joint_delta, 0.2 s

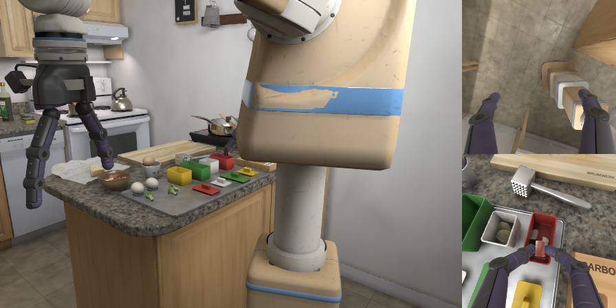R joints 21 32 78 46 -35 -63 57, 333 -729 989, 52 -14 -84, -26 -97 0, 12, tips 0 -13 146, 0 16 146. L joints 114 48 -102 133 -84 16 -95, 294 284 1222, 0 0 -100, 0 -100 0, 126, tips 0 75 146, 0 -74 147. Torso joints 742. Base. Camera -10 661 1376, 22 -94 -27, -97 -23 1

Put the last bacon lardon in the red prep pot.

R500499501502499499501488t500501500i500498500 B500500500
